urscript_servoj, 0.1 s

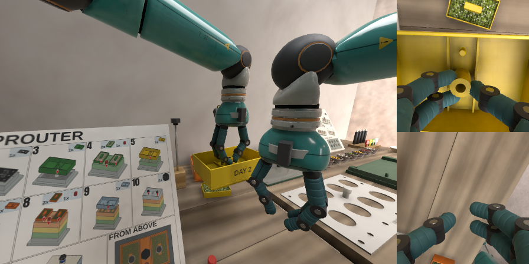R joints 89 56 -78 115 -94 81 29, 405 -130 133, 0 -1 -100, -66 -75 1, 15, tips 0 -16 145, 12 16 146, -12 15 147. L joints 113 16 -97 54 -68 77 -9, 538 -66 175, 0 0 -100, 41 -91 0, 9, tips 0 14 145, 12 -15 146, -12 -10 145. Torso joints 468. Base. Camera 201 4 313, 98 5 -20, 5 -100 0
servoj([1.5482, 0.9829, -1.3633, 2.0111, -1.6392, 1.4209, 0.5078]) # right
rq_move(225) # right
set_thumb([0.000, -0.016, 0.145]) # right
set_index([0.012, 0.016, 0.146]) # right
set_middle([-0.012, 0.015, 0.147]) # right
servoj([1.9643, 0.2803, -1.6895, 0.9396, -1.1823, 1.3371, -0.1562]) # left
rq_move(236) # left
set_thumb([0.000, 0.014, 0.145]) # left
set_index([0.012, -0.015, 0.146]) # left
set_middle([-0.012, -0.010, 0.145]) # left
set_torso([0.468])
set_base([0.000, 0.000, 0.0000])

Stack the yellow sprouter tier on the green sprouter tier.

set_thumb([0.000, -0.017, 0.145]) # right
set_index([0.012, 0.015, 0.146]) # right
set_middle([-0.012, 0.014, 0.147]) # right
servoj([2.0302, 0.3277, -1.6538, 0.9229, -1.1477, 1.4300, -0.1910]) # left
rq_move(255) # left
set_thumb([0.000, -0.008, 0.133]) # left
set_index([0.012, 0.007, 0.136]) # left
set_middle([-0.012, 0.004, 0.139]) # left
set_base([0.000, 0.000, 0.0002])
